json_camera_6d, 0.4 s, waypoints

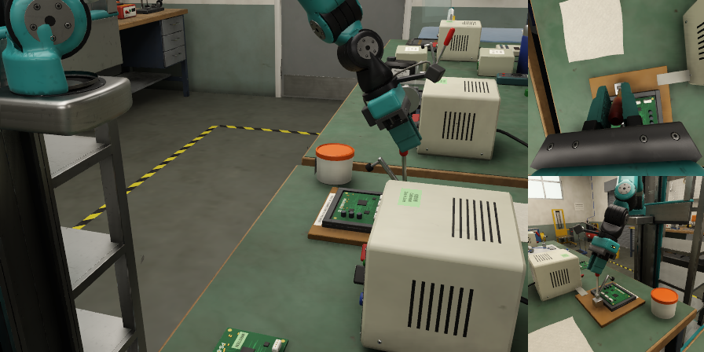R 268 -66 1001, 51 84 17, -32 37 -87, 18. Camera 495, -2 -92 -39
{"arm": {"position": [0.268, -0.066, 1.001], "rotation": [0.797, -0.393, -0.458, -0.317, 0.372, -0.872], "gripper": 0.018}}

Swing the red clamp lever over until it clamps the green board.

{"arm": {"position": [0.219, -0.055, 1.024], "rotation": [0.707, -0.522, -0.477, -0.318, 0.368, -0.874], "gripper": 0.008}}
